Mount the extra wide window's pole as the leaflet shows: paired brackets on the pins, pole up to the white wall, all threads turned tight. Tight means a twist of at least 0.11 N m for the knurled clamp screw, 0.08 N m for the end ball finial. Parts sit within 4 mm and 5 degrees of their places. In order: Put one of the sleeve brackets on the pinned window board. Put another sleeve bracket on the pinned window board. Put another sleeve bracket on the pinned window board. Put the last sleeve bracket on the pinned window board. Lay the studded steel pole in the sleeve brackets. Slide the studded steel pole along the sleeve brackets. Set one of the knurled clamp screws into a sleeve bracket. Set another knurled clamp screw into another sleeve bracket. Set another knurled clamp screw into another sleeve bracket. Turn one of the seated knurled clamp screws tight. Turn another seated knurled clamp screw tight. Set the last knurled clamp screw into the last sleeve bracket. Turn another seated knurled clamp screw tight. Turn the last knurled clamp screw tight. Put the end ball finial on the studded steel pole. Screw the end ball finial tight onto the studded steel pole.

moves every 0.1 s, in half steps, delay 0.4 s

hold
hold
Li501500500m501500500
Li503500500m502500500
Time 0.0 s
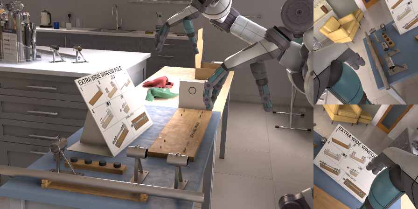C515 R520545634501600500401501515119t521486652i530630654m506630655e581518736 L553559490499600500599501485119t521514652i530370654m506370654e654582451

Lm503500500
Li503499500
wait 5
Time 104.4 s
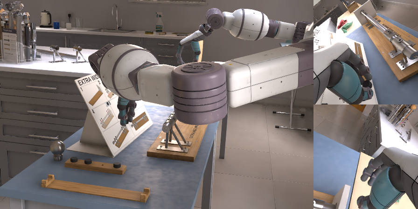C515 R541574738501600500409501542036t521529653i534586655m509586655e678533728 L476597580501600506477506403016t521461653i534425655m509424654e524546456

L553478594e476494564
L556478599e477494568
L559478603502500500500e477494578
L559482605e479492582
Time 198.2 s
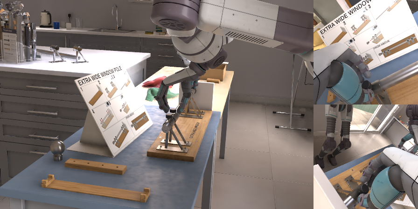C515 R543596712500600491531492405027t521534653i534582655m509582654e635521722 L517595604494600503599506492027t522466653i534418654m509418655e511501499

R500498500506464497500t500504500i500501500m500495500 L504500499496462501500t499495500i500504500m500506500
Rt500504500m500495500 L502500500t499500500i500504501m500501500
R500502500t500504500m500495500 Lt500501500i500504500
R500500500502500500500t500499500m500498500 Li500505500
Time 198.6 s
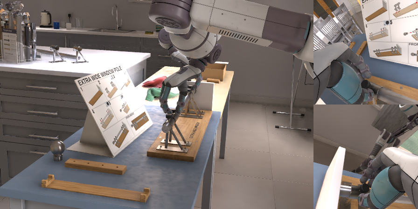C515 R543596711505600494586492450023t521536653i534579654m509580654e619518716 L517595605495600498579505561023t522463653i534420654m509421655e511500523

Rt500504499i500497500m500498499 Li500506499
Rt501510497i499495499m500496498 Lt500496499i500501500m500503499
Rt501511497i499494499 Lt500491498i499502499m499505498
Rm500496498 Lt501487496i499504498m499506497
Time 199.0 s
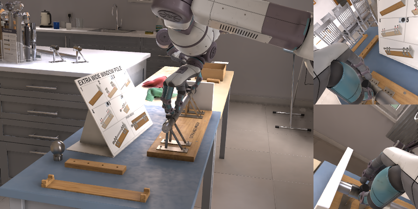C515 R543596711507600496593492464017t522539653i534579654m509575655e617517714 L518595605495600496568506573018t521462654i534424655m509423655e512497529

R500500502500510500500 L502500502500512498500t501489497m499505498
R502500502500536500500 L502500500500538498500i499505498m500505498e502482479
R502500502500566500500 L502500498500564500500
R505500503500590500500t501510498i500495499m499495498e549516523 L502498498502588502500t500490497i499506498m500506498e502468428
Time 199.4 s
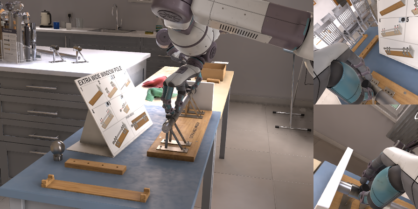C515 R543596711507600497593492464015t522540653i533577654m509574655e617517714 L518595604495600496568507573016t522462653i534426655m509424655e512497529

R505500503498604502500t501512497m499494498 L502498498502604500500t500488497i499507498e504466405
R504500501498612502500t502513496i499494498 L501498496502610500500t500487497m500507498
R504500501498612502500e611506537 L501500496502610500500e508488366
R504500501498612500500 L499500496502610500500t500486496e513498359
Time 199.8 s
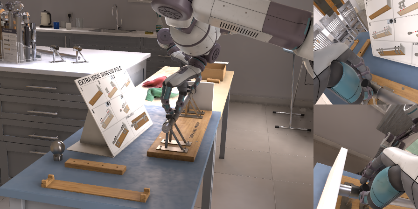C515 R543596711506600496582492443014t521541653i533577654m509574654e619519716 L518595605495600496584506554015t522460653i534426654m509425654e513494525

R504500501498612502500 L499500496502606500500t500487496e517514356
R504500499498608502500 L499500496504598499500e517536366
R504500499499602504500 L499500496504590497500e518530386
R502500498499594504500 L498500498504582497500e518522423
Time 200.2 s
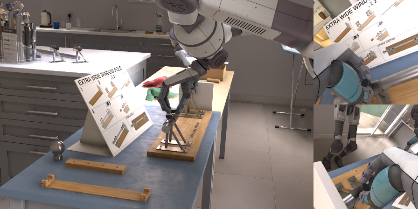C515 R543596712502600494521494402013t521541653i534577654m508573654e636520723 L518595604493600501598507483014t522460653i534426654m509425655e514489504

R504500499499586504500 L498502498502574498500
R504500497499576504500 L498500500502564498500e512480479
R502500498499568504500 L500500500502554498500e511464504
R502500498500558502500 L498500500502544498500e507466515
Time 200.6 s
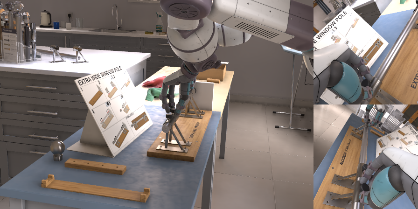C515 R543596712499600495448495415013t521541653i533577654m508573654e661519728 L518595604495600504564507423014t522460653i534426655m509425655e517493479

R499500496500552502500e530492498 L498500500502534498500e503478516
R499500496500546502500 L496500501500528500500e497510494
R499500496500542502500 L498500500500526500500e490550482
R499500496500540500500e512500500 L498500500500532500500t499491498i499505499m499505498e486588468
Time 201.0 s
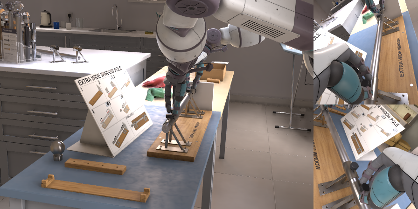C515 R544596712495600496411494455013t521541653i533577654m508572654e676517728 L518595604498600506522507403014t522460653i534426654m509425655e520489474

R499500496500540500500 L498500500500538498500
R500500498502540500500 L498502498500548498500t499490497i499506498
R500500498502542502500 L498500500500556500500t499488497
R498502498502548502500 L498500500502566500500t500487496i499507497m500506497
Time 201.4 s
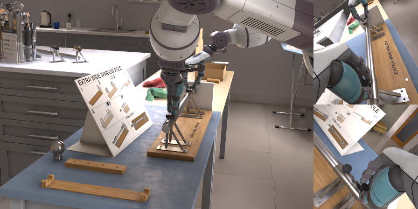C515 R544597711494600498401494487013t521541653i533577654m508572654e681515728 L518595604499600507500507400014t522460653i534426654m509425655e520491474

R498500498500556500500e478496502 L498500502500576500500t500486496e478562543
R497500496500564500500 L496502503500588498500e473546572
R496500499502574500500 L497502505498600500500
R496500499502586500500e420484499 L499500504498608500500e472526618
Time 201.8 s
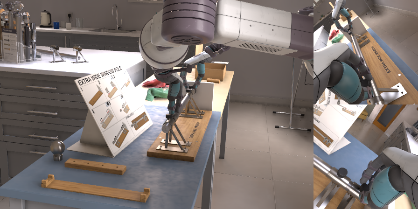C515 R544597711494600500401494516013t521541653i533577654m508572654e682516728 L517595604502600507469507405014t522460653i534426655m509425655e517509470

R495500497502594500500 L499500504498610500500e476514629
R495500497502602500500 L499500504498610500500e483502632
R495500497504608497500 L499500504496612501500e491490630
R494500499504612497500e354482474 L501500504496612503500e498476625
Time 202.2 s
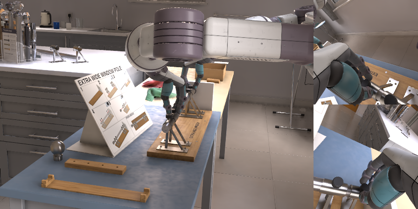C515 R544597711495600502418495557013t521541653i533577654m508572654e676515728 L517595604505600506420507440014t522460653i534426654m509425655e512520482

R494500499502612498500e361484466 L501500506496612503500e504474613
R496500501502612498500 L503500504497610505500e508468602
R496500501501608496500e391502464 L503500504497608505500e513448589
R496500501501596496500e410488465 L503500504497596505500e515440568
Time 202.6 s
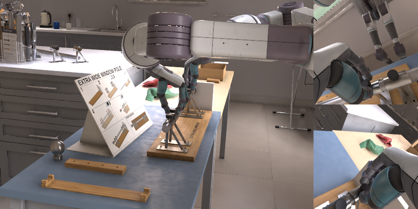C515 R544597711498600505474495597013t521541653i533577654m508572654e653512726 L517595604507600502401507513014t522460653i534426654m509425655e508521506

R496500501501578496500e433480468 L503500504497578505500e517434558
R498498500502546498500 L502500500496546503500e513452536
hold
L500500498498504502500
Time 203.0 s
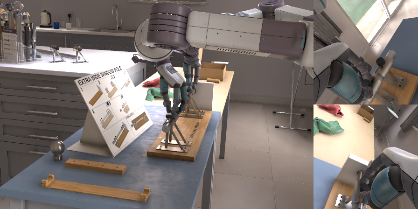C515 R543597711502600505542495591013t521541653i533576654m508572654e630510720 L517596605506600498432506573014t522460653i534427654m509426654e509515526

L500500500
hold
Rt502510498i499495499m500496498 Lt499490497i498505498m500505498
Rt501503499i500498499m500499499 Lt500497499i499502499m500502499
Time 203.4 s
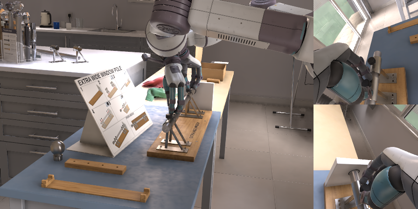C515 R543597711506600504577493563013t521541652i533577654m508572654e621508716 L517596605504600494471506595014t522460653i534426654m509426654e511506533

Rt500499500i500501500m500501500 Lt500501500i501500500m500499500
Li501500500
R500500500500496500500t500499500i500501500m500501500 L500500500500496502500t500501500i500499500m500499500
R500500500500474500500t500499500i500501500m500501500 L498500500498472502500m500499500
R500500500500444500500t500497500i500503500m500503500e533482512 L498500498498442502500t499503500i499497500m500497500e495512483
R502500500500416500500t500496500i500504500m500505500 L495500497500414502500t499505500i499494500m500495500e492510459
R504500499500400500500t500497500i500502500m500505500 L495500497500398502500t499504500i499493500m500495500
